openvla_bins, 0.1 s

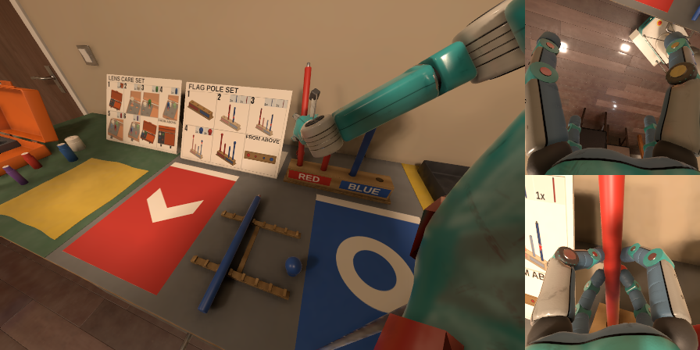R 132 -155 564, 4 -35 94, 69 69 22, 25, tips 0 -19 122, 19 0 123, 0 19 122, -19 0 122. L -444 -75 32, 0 78 63, 74 -42 52, 126, tips 0 73 123, 73 0 123, 0 -73 123, -73 0 123. Base. Head -42 39. Camera 1234, 0 -78 -63

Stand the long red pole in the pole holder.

128 131 123 141 128 128 20 128 128 128 128 128 128 128 128 128 128 128 128 128 128 128 128 128 128 255 128 128 128 128 128 128 128 128 128 128 128 128 128 128 128 128 128
